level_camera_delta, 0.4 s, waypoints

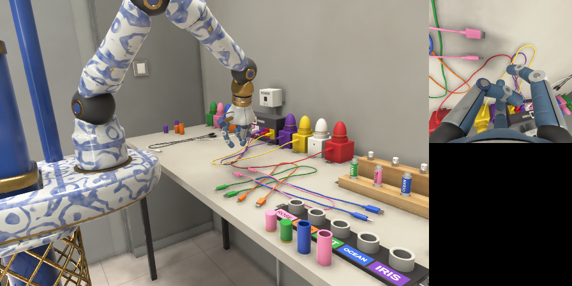R 60 274 976, -9 95 29, -27 -30 92, 31, tips 0 29 103, 18 11 147, -18 11 147. Base. Camera 360, -2 26 97, 100 7 0

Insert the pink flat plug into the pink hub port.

R492533428496470498499t500500500i500500500m500501500 B500500500
